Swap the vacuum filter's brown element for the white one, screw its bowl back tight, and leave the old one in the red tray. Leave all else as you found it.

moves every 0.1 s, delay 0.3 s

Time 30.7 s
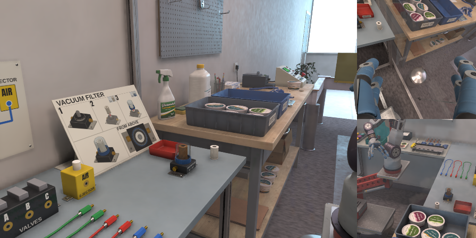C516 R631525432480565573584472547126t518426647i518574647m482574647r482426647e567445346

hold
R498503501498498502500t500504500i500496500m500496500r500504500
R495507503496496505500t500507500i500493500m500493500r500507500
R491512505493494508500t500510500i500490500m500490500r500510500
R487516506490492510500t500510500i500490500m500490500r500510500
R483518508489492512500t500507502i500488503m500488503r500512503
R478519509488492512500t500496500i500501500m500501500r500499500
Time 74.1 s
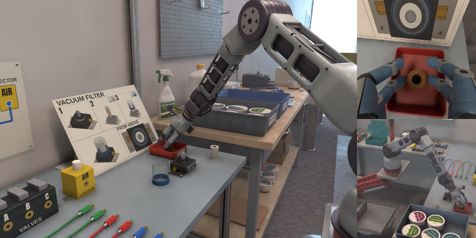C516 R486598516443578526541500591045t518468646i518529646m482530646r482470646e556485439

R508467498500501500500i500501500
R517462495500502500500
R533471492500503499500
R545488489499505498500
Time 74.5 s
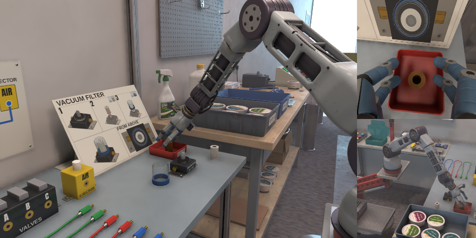C516 R486594516443578526541500591059t518462647i518537646m482538647r482462646e557483437

R552497488499506499500
R553499487499506499500
R553501488499507498500
R551503488499507498500
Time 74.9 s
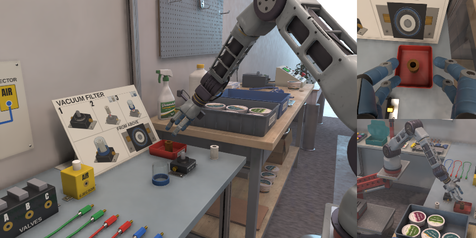C516 R499583513445578529546500589060t518462647i518538646m482538647r482462646e565471431

R546511488499506499500
R539521490499505499500
R524525494499504499500
R510522498
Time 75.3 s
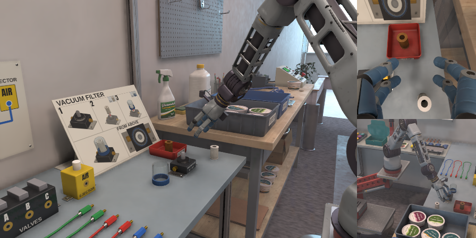C516 R521583508449580533554500584060t518462647i518538646m482538647r482462646e575464426

R502513500
hold
R500500500
hold
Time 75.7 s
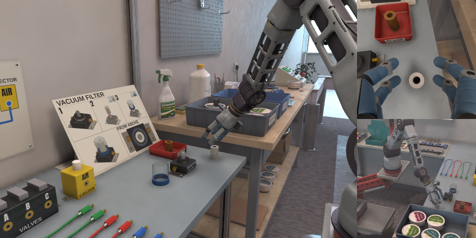C516 R532592505452580535559501581060t518462647i518538646m482538647r482462646e579465429

R500501500t500502500i500498500m500498500r500502500
R500507499t500506500i500495500m500495500r500505500
R500513499t500509500i500492500m500491500r500509500
R500514499t500511500i500489500m500489500r500511500
R500512499t500511499i500488500m500488500r500512500
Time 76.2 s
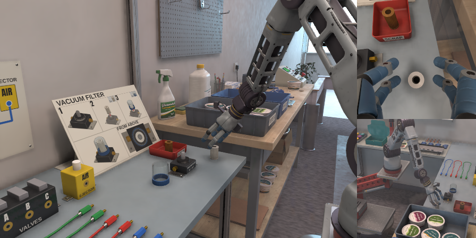C516 R532593505452580535559500581059t518462647i518538646m482538647r482462646e578466430

R500507500t500511500i500488500m500488500r500512500
Rt500506500i500495500m500495500r500505500
R500500500t500504500i500495500m500495500r500501500
Rt500502499i500497499m500496499r500504499
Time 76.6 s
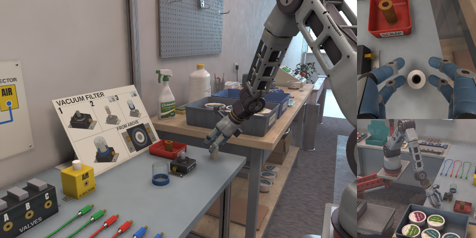C516 R532598505452580535559500581037t518474647i518527646m482527647r482473646e578469432

Rt500505498i500492498m500490497r500510497
Rt500508497i500488496m500486495r500515495
Rt500508497i500489496m500484495r500516495
Rt500505498m500485495r500516495
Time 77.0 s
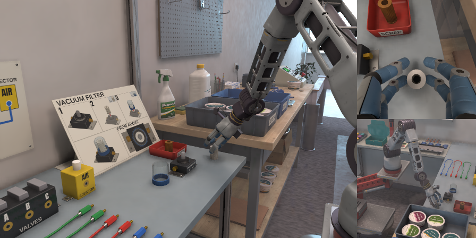C516 R532599505452580535559500581022t518481647i518520646m482522647r482476647e577469433

R500498500
R500490500t500492503i500510504m500496500r500505500
R500479500m500495500
R500465499r500506500
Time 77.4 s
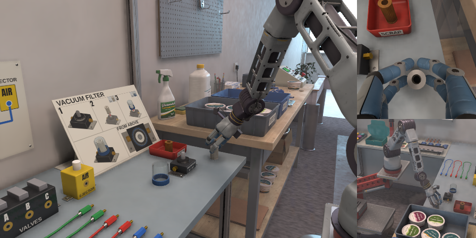C516 R532599505452580535559500581003t518490643i518508642m482521646r482478646e577469433

R498455498500499499500m500493499r500508499
R489455491500497499500m500492499
R478463483500495500500m500491498r500509498
R468478474500492500500m500490497r500510497
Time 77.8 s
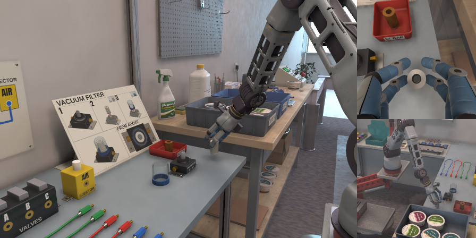C516 R532591505452580535559500581018t518482646i518517646m482522648r482477648e579464428

R462492469500491500500m500489497
R458500467499490500500r500511497
R458500468499490500500m500488496r500512496
R460502470500490500500r500513496
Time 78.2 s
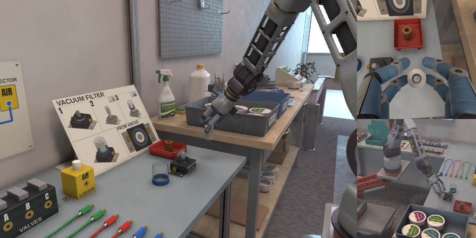C516 R524575498450581532553500585020t518482646i518518646m482522648r482478648e578456416

R465504473500491500500m500487496
R477510482500494500500m500486495r500514495
R489514491
R497511497m500485495r500515495
